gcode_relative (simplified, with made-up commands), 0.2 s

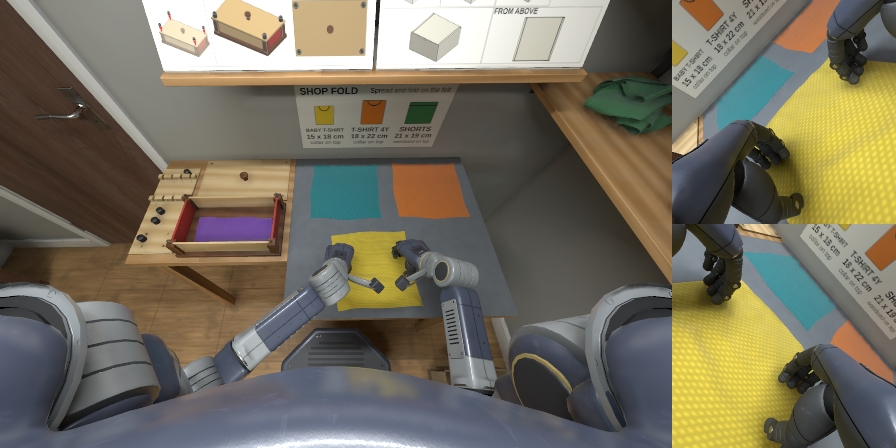R 363 -201 20, 0 0 -100, 94 33 0, 46, tips 15 16 124, 21 77 125, 4 77 125, -12 77 122, -28 79 109. L 352 -26 22, 2 -1 -100, -98 21 -2, 45, tips 15 -17 124, 21 -77 125, 4 -77 126, -12 -77 121, -28 -80 109. Base. Head 0 60. Camera 98 0 725, 50 0 -87, 0 -100 0

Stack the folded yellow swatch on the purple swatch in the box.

T1 G91 G1 X-0.4 Y0.6 Z-3.8 A0.0 B0.0 C0.0 S45.8
T2 G91 G1 X-0.6 Y0.1 Z-5.9 A0.0 B0.0 C0.0 S45.1
